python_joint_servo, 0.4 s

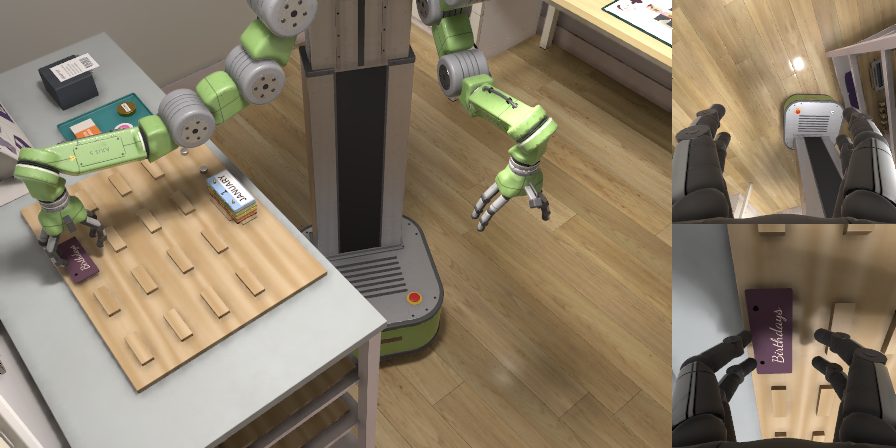R joints 72 27 34 38 137 124 -52, 253 -714 62, -1 1 -100, -46 89 1, 69, tips 18 -43 147, 18 42 147, -18 42 147, -18 -42 147. L joints 7 -42 81 74 59 -146 142, 395 234 99, 0 0 -100, 0 -100 0, 126, tips 18 74 147, 18 -74 147, -18 -74 147, -18 74 147. Torso joints 717. Base. Camera 1338 -324 1285, -64 11 -76, 20 98 -2
right.servo_j([1.248, 0.463, 0.599, 0.668, 2.383, 2.167, -0.909])
right.gripper.move(0.069)
right.move_thumb(0.018, -0.043, 0.147)
right.move_index(0.018, 0.042, 0.147)
right.move_middle(-0.018, 0.042, 0.147)
right.move_ring(-0.018, -0.042, 0.147)
left.servo_j([0.121, -0.741, 1.413, 1.283, 1.027, -2.552, 2.475])
left.gripper.move(0.126)
left.move_thumb(0.018, 0.074, 0.147)
left.move_index(0.018, -0.074, 0.147)
left.move_middle(-0.018, -0.074, 0.147)
left.move_ring(-0.018, 0.074, 0.147)
torso.move(0.717)
base.move(0.000, 0.000, 0.000)

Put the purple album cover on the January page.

right.servo_j([1.248, 0.561, 0.491, 0.626, 2.445, 2.061, -0.846])
left.servo_j([0.122, -0.741, 1.412, 1.283, 1.026, -2.553, 2.474])
